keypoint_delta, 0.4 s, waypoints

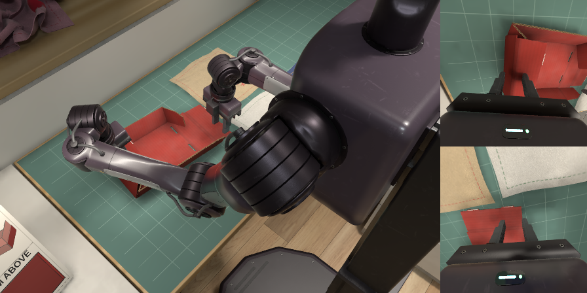R 27 936 806, -1 100 0, 65 0 -76, 36. L -241 908 647, 15 97 17, 73 -22 65, 37. Base. Camera 979, 2 79 61, 100 -3 0

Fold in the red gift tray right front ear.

R520501468500500501501500501 L503509498497503492503500498 B500500500
